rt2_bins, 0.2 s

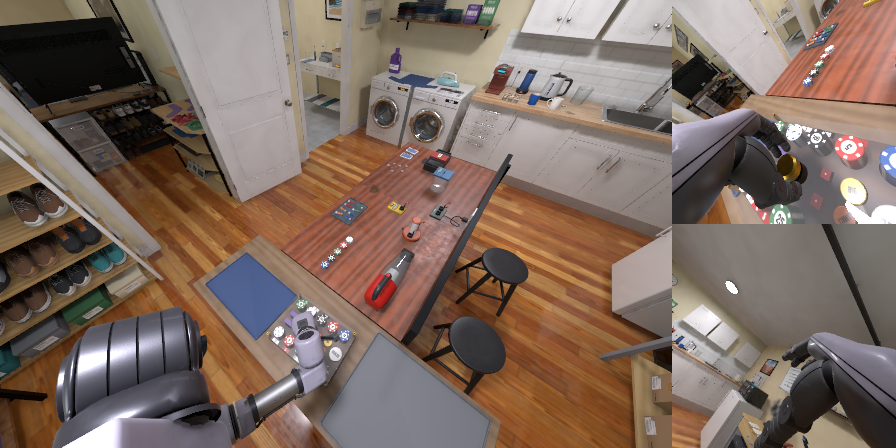R 317 -250 429, 88 0 -47, 47 0 88, 96, tips 15 -12 123, 26 105 124, 5 106 125, -16 106 122, -40 102 103. L 253 341 119, 0 0 -100, -18 -98 0, 43, tips 15 -18 124, 23 -76 126, 5 -76 125, -11 -40 66, -27 -37 59. Base. Head 59 48. Camera 200 68 998, 34 57 -75, 86 -51 0

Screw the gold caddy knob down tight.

0 128 128 128 128 128 128 0 128 128 128 128 128 128 128 128 128 128 128 128 128 128 128 128 128 128 128 128 128 156 128 124 128 127 133 128 128 131 128 128 128 128 128 128 128 128 128 128 128 128
